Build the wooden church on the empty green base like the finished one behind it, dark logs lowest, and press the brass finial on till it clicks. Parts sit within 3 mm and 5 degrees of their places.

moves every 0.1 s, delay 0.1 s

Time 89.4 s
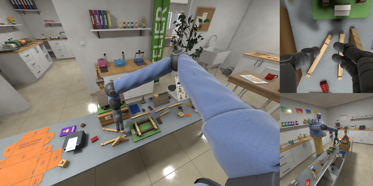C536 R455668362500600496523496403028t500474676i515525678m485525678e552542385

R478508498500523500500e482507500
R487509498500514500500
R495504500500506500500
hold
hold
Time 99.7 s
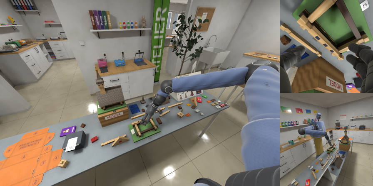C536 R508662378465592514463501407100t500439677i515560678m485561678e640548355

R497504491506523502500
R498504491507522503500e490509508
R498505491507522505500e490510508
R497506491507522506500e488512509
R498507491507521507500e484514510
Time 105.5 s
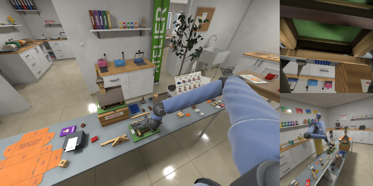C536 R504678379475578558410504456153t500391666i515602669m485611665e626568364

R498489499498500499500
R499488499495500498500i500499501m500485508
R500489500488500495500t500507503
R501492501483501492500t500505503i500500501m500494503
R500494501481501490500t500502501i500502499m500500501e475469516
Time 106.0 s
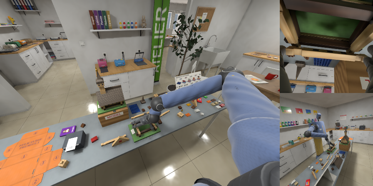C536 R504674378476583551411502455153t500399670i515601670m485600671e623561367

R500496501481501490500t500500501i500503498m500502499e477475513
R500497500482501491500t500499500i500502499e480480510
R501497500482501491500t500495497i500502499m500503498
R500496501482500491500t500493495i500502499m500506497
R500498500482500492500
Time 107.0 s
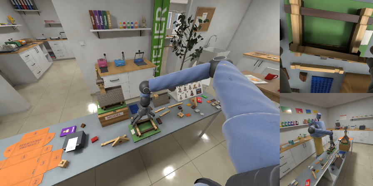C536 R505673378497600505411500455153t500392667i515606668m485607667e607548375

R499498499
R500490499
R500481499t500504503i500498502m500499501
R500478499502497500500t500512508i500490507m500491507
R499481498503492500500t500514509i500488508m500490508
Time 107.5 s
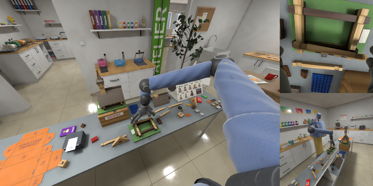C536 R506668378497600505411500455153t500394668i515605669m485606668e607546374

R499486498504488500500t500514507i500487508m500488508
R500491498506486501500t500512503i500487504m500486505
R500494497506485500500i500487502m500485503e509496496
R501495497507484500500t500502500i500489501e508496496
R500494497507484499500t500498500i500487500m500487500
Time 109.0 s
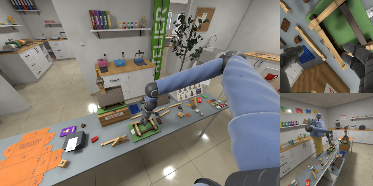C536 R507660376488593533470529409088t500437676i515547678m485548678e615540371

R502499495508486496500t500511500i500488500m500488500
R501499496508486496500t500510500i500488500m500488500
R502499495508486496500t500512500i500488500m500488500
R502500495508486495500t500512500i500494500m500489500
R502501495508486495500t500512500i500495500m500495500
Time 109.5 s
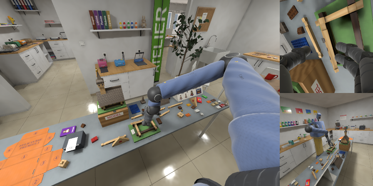C536 R509660375485590542494541409057t500452677i515531678m485532678e617542370

R502502496508486495500t500512500i500496500m500496500e509506496
R502503496509487495500t500512500e508509497
R501503497508488495500t500501500i500499500
R500504497507489495500t500503499i500496499m500496499
R499502498504493497500t500505500i500499500m500499500
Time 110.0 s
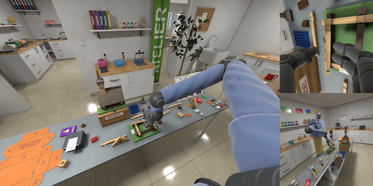C536 R510662374481584551522554419035t500468677i515525678m485525678e618546369

R499500498t500505500m500501500
R499499498501500500500t500504500
Ri500498499m500499499
Ri500501500m500501500
hold
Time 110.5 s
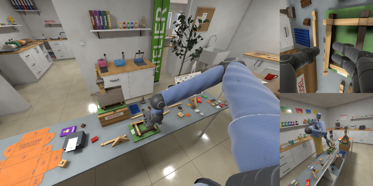C536 R510663373481583553526556422028t500473676i515523678m485524677e618548369

R498504501m500501501
R496511504
R495516506
R495516506
R496514506501500500500e504511499
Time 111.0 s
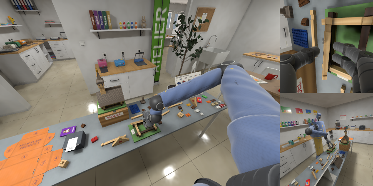C536 R509668376481583553526556422029t500473676i515524678m485525678e618552369

R496511506e504510497
R496509505e506510496
R498506504e508508495
R499505502e507507495
R499502501e507505496
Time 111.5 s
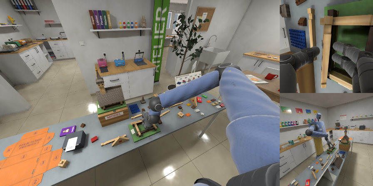C536 R507673379481582554526557422029t500473676i515524678m485525678e618555370

Re506503496
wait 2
Rt500502500i500498500m500497499
Rt500504500i500496500m500494499
Rt500504500i500495500m500495500
Rt500504500i500496500m500496500
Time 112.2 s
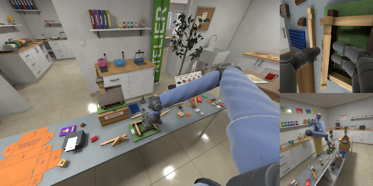C536 R507673380481582554526557422027t500474676i515524678m485523678e618555369

Rt500504500i500495500m500496500
Rt500504500i500496500m500495500
Rt500504500i500495500
Rt500499500i500495500m500495500
Rt500503499i500498499m500498499
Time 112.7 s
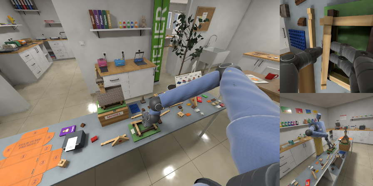C536 R507673380481582554526557422015t500480676i515517678m485517678e619555369

Rt500514494i500491496m500490496
Rt500525489i500485493m500484493
Rt500528486i500480491m500480491
hold
Ri500479491m500479490
Rt500526487
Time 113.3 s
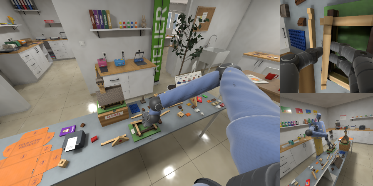C536 R507673380481582554526557422010t500483676i515515677m485515678e619555369

hold
hold
hold
R499496498
R499493498
R499491499498500499500
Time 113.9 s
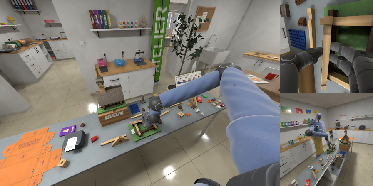C536 R507672379481582554526557422010t500483676i515515677m485515677e618555369

R499490500496500498500
R500490502490499496500
R501491503484499493500
R502494504481499492500
R502496504482499493500e494484502
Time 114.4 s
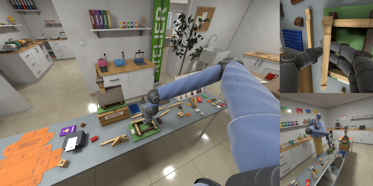C536 R508669380485590542530544416010t500483676i515515677m485515677e617548370

R501497503483498494500e494489502
R501497503484498494500
R501498503484498494500
R501498504484499494500
R501499504484499493500e482495508
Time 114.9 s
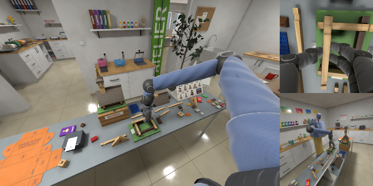C536 R509668382496600509537510408010t500483676i515515677m485515677e612542372

R501499503485498494500e480496508
R500498501490499496500
hold
hold
hold
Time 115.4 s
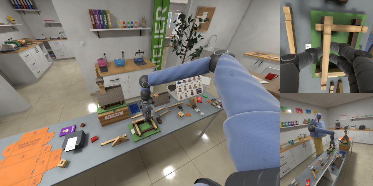C536 R510668382503600491538491408010t500483676i515515677m485515677e605540375

R500503501501499500500
R500507503
R500509502
R499508500501500500500
R499507499
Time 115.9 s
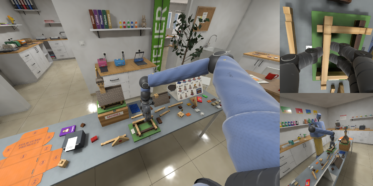C536 R511672383503600492539491408010t500483676i515515677m485515677e605541375

R499505498
R499503498
hold
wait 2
Rt500514495i500489496m500489496
Rt500499500i500499500m500499500
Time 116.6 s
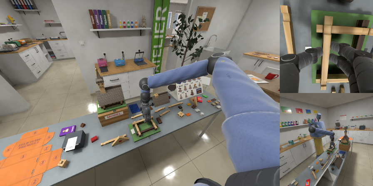C536 R510674383503600492539492408010t500483676i515515677m485515677e604543375

Rt500499500i500501500m500501500
Rt500498500i500503500m500503500
Rt500498500i500504500m500504500
R500499499t500496500i500506500m500506500
Rt500495500
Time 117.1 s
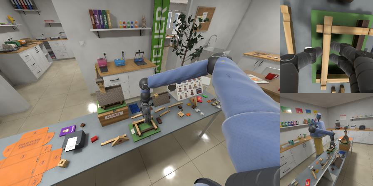C536 R510674383503600492539492408016t500479676i515518678m485518678e604543375

Rt500498500i500504500m500504500
Rt500499500
hold
R499493499
R499483499
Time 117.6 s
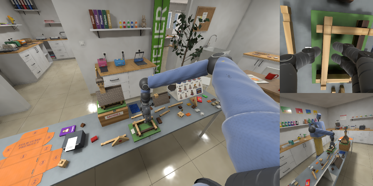C536 R510674383503600492539492408026t500475676i515523678m485523678e604543375

R496474497500503500500t500491500i500509500m500509500
R492471493500507500500t500483500i500517500m500517500e497482499
R483473489501511499500t500476500i500524500m500524500e487470502
R473478483501515499500t500474500i500526500m500527500e477474505
R463484476501521498500t500473500i500527500m500527500e471489509
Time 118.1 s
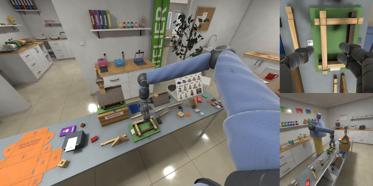C536 R507663381502600493530493405056t500460677i515538678m485538678e602535375

R455489471502528499500t500474500i500528500m500527500e464502512
R452494468502533499500t500473500i500523500m500523500e460508513
R452496468502535499500t500473499i500522500m500522500e457508512
R452497468502535499500t500476496i500524496m500524496e456510511
R452497469502535500500t500479491i500529488m500529488e455510509
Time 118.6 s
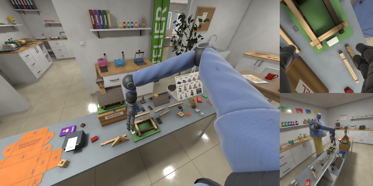C536 R482658365502600496473496404148t500412677i515582679m485582679e582533381

R452498469502535500500t500476484i500531483m500531483e448497506
R452500469502535500500t500478484i500524485m500524485e443488503
R454503469502532500500t500485488e448498503
R458507472501528501500t500492493e456512502
R465513476501523501500t500498498
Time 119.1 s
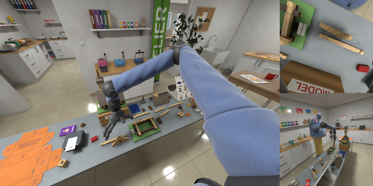C536 R460658351501600499426500433153t500383659i515617661m485617661e553531384

R472518482501518501500
R480521486500513501500t500501500
R488521492500509501500
R495516496500505501500
R499507498
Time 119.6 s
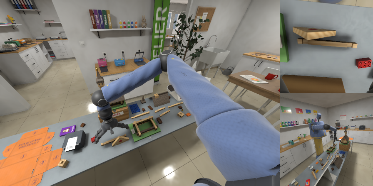C536 R447669343500600499408500460153t500381657i515618660m485617661e537542384

hold
R500499499501500500500
R499499499
hold
R498502499
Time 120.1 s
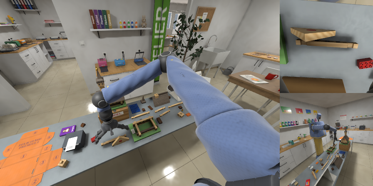C536 R447670343499600500408499461153t500381656i515618660m485617661e537544385

R497508500
R497516500
R498523500500501500500e496515500
R499527499
R499527498
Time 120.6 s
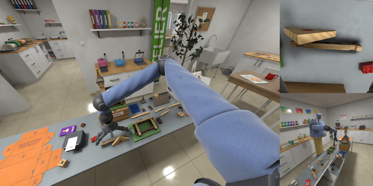C536 R446677343500600500408500461153t500381656i515618660m485617661e535548385

R499523499t500508508i500491506m500491506
R499516499t500512511i500487509m500487509
R499509499t500511510i500488508m500489508
Rt500504502i500497501m500497501
Rt500507504i500495502m500495502
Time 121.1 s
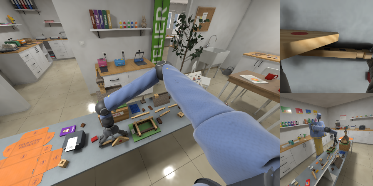C536 R446688343500600500408500462153t500390665i515608667m485607668e534556384

Rt500508505i500494503
Rt500511506i500491505m500492504
Rt500511506i500491505
Rt500511506i500490505m500492504
Rt500511506
Ri500489506
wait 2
R500490499m500496503
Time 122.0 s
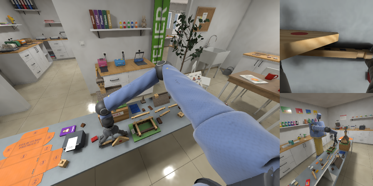C536 R446688343500600500408500462153t500392666i515608667m485604669e534556385

R500479499
R500466500e507475501
R502459502t500508504m500496502
R506459507t500493497i500505498m500505498
R509467512t500491496
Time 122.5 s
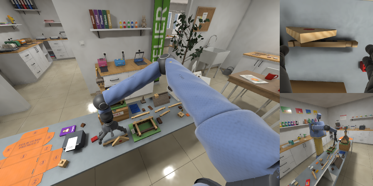C536 R446675343499600500408499462153t500403672i515598672m485599672e536547385

R506481510
hold
R499499499
R499499499m500500499
hold
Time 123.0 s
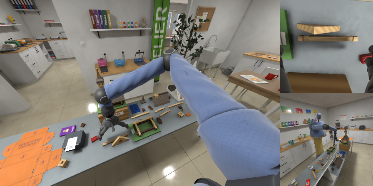C536 R449667347499600500408499462153t500394668i515604670m485604670e541541385

R500505496500499500500t500492493i500509493m500509493
R499512493500498500500t500487488i500515490m500515490
R498518491500497500500t500489490m500513492
R498521490500496500500
R499525492
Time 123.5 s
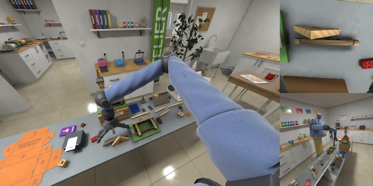C536 R449671345499600500409499459153t500383658i515617661m485617661e540545385

R499527496501498500500
R499526498e495519500
R499524499500500500500
R500519499
R500514499
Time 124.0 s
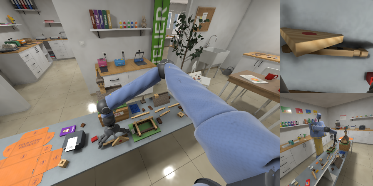C536 R449686343500600499410500456153t500381657i515619660m485619660e537555385

R498507498
R495503496
R491499495
R487499493
R483499491e481500497
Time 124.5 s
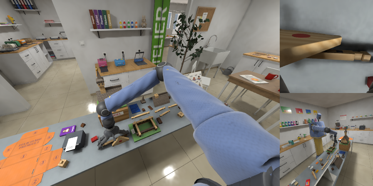C536 R447689342500600500410499457153t500381657i515619660m485619660e535558385

R480499489
R479498489
R480499488
R480499488
R479499489
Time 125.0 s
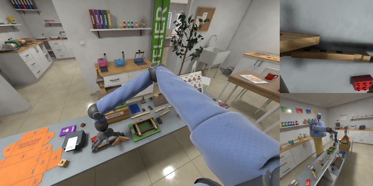C536 R436689337500600500410500457153t500381657i515619660m485619660e524559383

R480499489
R482499490
R485499492
R489499494e489498497
Re496498499
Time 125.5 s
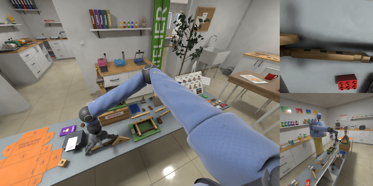C536 R427689332500600500410500457153t500381657i515619660m485619660e514561380

R501499499
hold
hold
hold
R499489499
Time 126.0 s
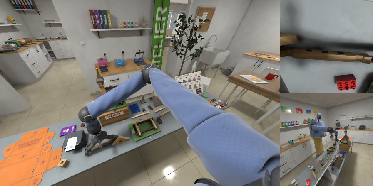C536 R427689332499600500410499457153t500381657i515619660m485619660e513560380

R500479499500498500500t500504504i500495503m500495503
R500477499500492500500t500512511i500487509m500487509
R500482499500487500500t500512511i500487509
R499486499500485499500t500514510i500490507m500490506
R499487500500484499500t500515510i500489507m500491506
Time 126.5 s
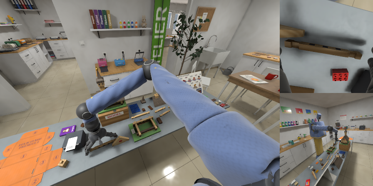C536 R427681332499600500416499445153t500392667i515607668m485608668e514554380

R499489500500484499500t500514509i500485509m500485509
R500490499499484500500t500512506i500487508m500487508e501486500
R500490499499485500500t500511503i500488505m500487506e500487499
R500489500500485500500t500508500i500488502m500488502
R500491499500484500500t500503500i500488501m500489501
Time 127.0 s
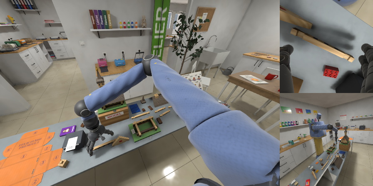C536 R428675332500600499436499423153t500412677i515589678m485590678e514546380

R500489500500484500500i500488500m500488500
R501491499499484499500t500504500i500489500m500488500
R501491499499485499500t500510500i500489500m500489500
R500492500500485500500t500510500i500489500m500489500
R501491500500484500500t500509500i500489500m500488500
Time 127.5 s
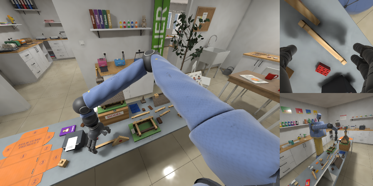C536 R428670333501600498460499408127t500421677i515570678m485571678e514541380

R501491500499484500500t500508500i500489500m500488500
R501491500499485500500t500508500i500489500m500488500e503489500
R502492500500485500500t500509499i500489500m500488500e501488499
R503492501500484500500t500509499i500489500m500488500e502489499
R504494501499484500500t500510500i500489500m500488500
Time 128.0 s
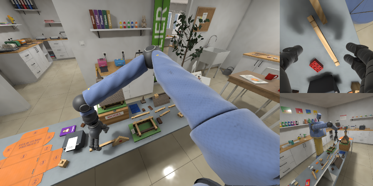C536 R429667333501600498486498401100t500433677i515555678m485554678e515535379

R506494502499484500500t500510500i500488500m500488500
R507497503500485500500t500510500i500488500m500488500
R507500503500485500500t500510500i500488500m500488500
R505504502499485500500t500511500i500487500m500488500
R504507501499485500500t500512500i500487500m500488500
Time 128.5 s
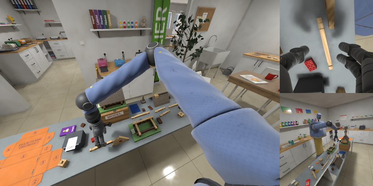C536 R432665335501600497515497401067t500448677i515538679m485536678e518531380

R502510500500485500500t500512500i500494500m500495500
R501510499500486500500t500512500i500495500m500495500e498502500
R500508499500490500500t500512500e498502500
R500505499500494500500t500505500m500499500e499501500
R499502499500497500500t500503499i500496499m500496499e501502501
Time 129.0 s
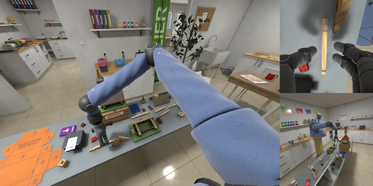C536 R434671335502600496540496408035t500468677i515525679m485525678e517532380

Rt500504500i500499500m500499500e501504501
Rt500504499i500498499m500498499
Rt500507498i500495498m500496498
R500501499t500501500i500500499m500501500
R498507499t500503500i500498500m500498500
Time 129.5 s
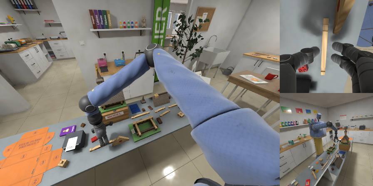C536 R434671335502600496541496409025t500474675i515521677m485521677e517533380

R497515500t500500501i500504501m500503501
R497524500t500500501e495518501
R498528499t500502501i500497501m500498501e495520501
R499524499t500504500i500496500e497518501
R500517499t500505500i500495500m500496500e500513502
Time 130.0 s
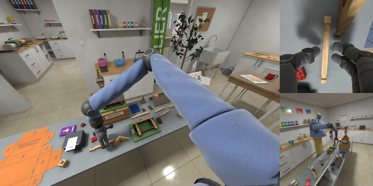C536 R433682336502600496541496409025t500475677i515522678m485522678e514539380

R500508498t500505500i500495500m500495500
Rt500505500i500495500m500495500
Rt500505500i500495500m500495500
Rt500500499i500499500m500495500
Rt500506497i500496498m500496498
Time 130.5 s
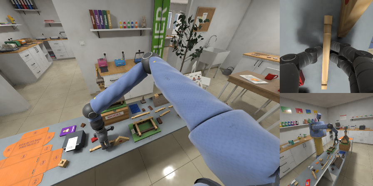C536 R433686335502600496541496409013t500481677i515517679m485517679e513543380

Rt500517493i500488495m500488495
Rt500526487i500480491m500482491
Rt500528486i500479490m500479490
R499497499i500478490
R499488499t500526487
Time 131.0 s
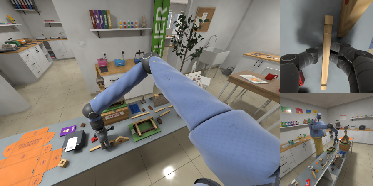C536 R433686335502600496541496409010t500483675i515516678m485515678e513543380

R500477500
R501466501
R503459503
R506460508e517470500
R510466514e522474501
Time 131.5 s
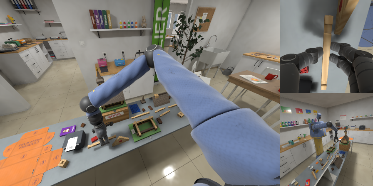C536 R434671337501600497541496409010t500483675i515515677m485515678e517534380

R515474520e528481503
R519482525499501500500e532486504
R524490530
R527496532
R531499530
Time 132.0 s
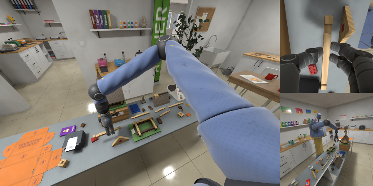C536 R444661350501600496540496409010t500483675i515515677m485515678e532524381

R535500525
R542501519e544498502
R549502515e548496500
R556502511
R561503508
